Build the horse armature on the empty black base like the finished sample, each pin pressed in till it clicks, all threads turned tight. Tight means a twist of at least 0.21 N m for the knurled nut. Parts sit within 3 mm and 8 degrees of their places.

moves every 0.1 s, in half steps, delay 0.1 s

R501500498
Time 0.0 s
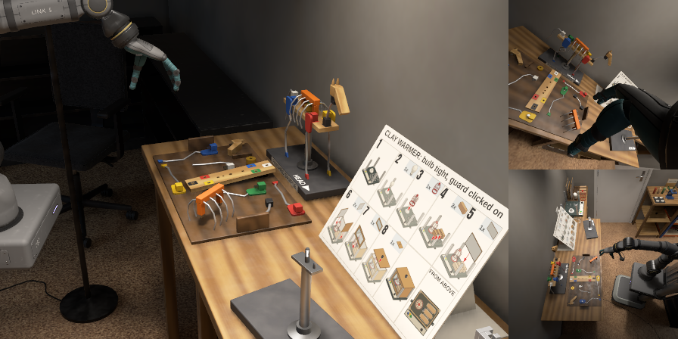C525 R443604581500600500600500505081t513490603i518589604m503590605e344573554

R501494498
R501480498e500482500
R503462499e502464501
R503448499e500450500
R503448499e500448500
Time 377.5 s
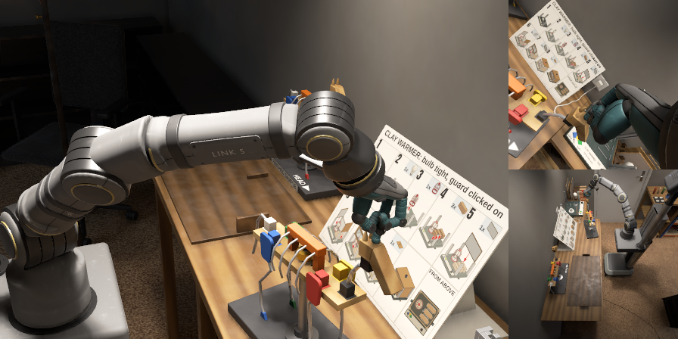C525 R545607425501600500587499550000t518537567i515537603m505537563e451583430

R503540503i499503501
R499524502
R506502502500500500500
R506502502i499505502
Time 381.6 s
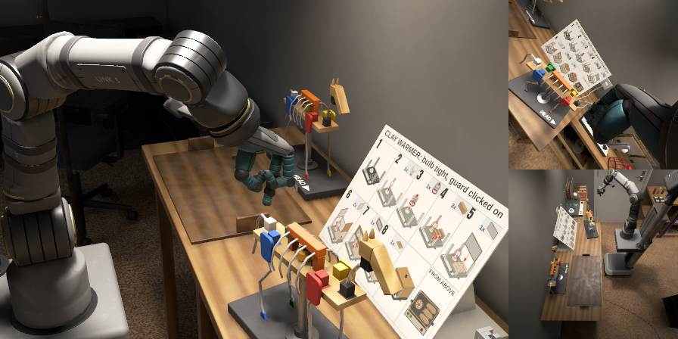C525 R507594423500600496587502550000t518537568i514541605m505537563e423563452

R505518493
hold
hold
hold
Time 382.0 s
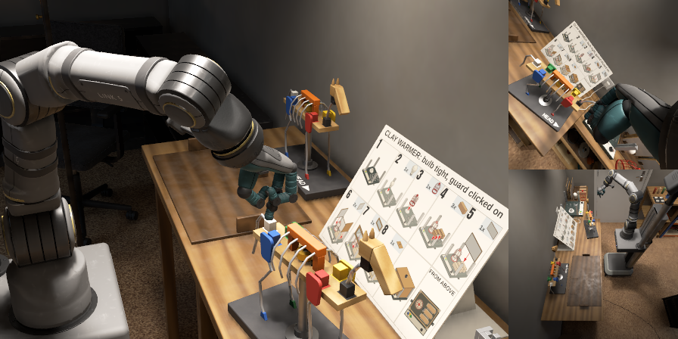C525 R507596422499600500587501550000t518537568i514541605m505537563e423563450

hold
Rt500500506i499507502m500499503
Rt498493525i499520504m500502517
Rt496472536i501535502m499520535
Rt496457529i502539498m498546538
Rt497461513i504527497m499545525
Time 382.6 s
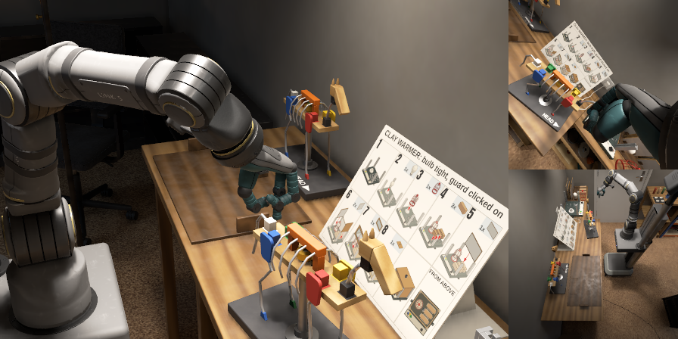C525 R507596422499600499587501550005t516531591i513558608m504539581e423563450

Rt499475501m500531508
Rt500489498i502509497m500515499
Rt500495499m500509500
Ri501507498m500506500
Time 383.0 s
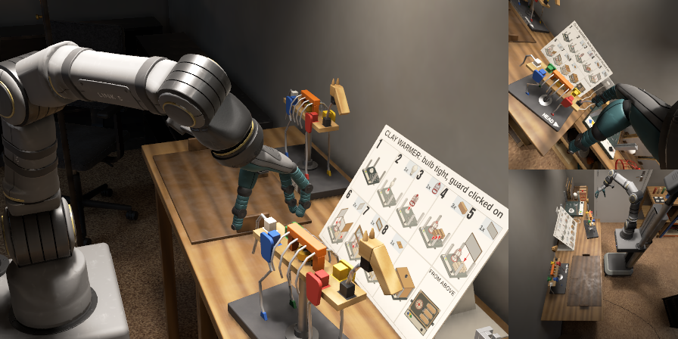C525 R507596422499600499587501550079t513492604i517582606m503584605e423563450

hold
Rt500499500
hold
hold
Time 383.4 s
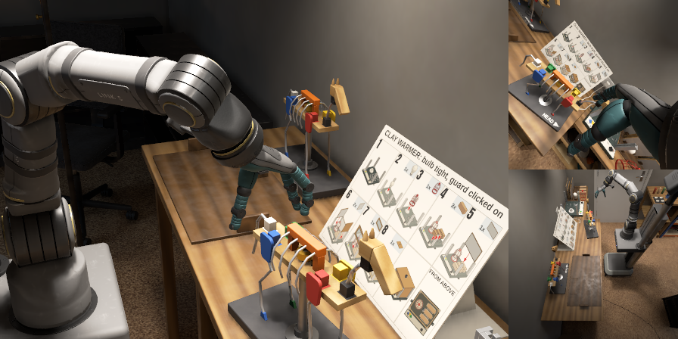C525 R507596422499600499587501550081t513490603i518589604m503590605e423563450

hold
hold
hold
hold
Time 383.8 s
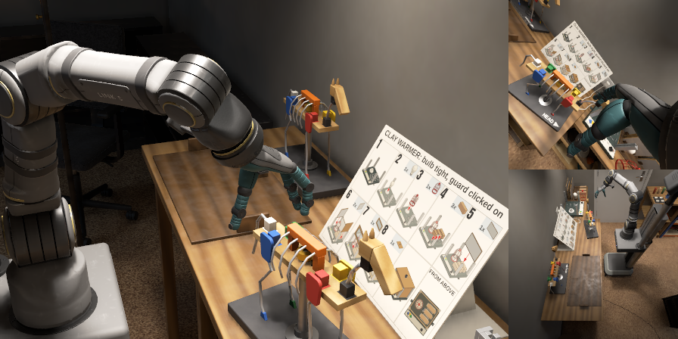C525 R507596422499600499587501550081t513489603i518589604m503590605e423563450

hold
hold
hold
hold
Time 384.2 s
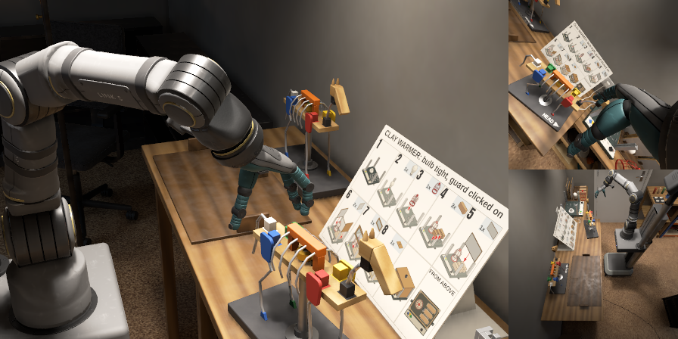C525 R507596422499600499587501550081t513489603i518589604m503590605e423563450

done
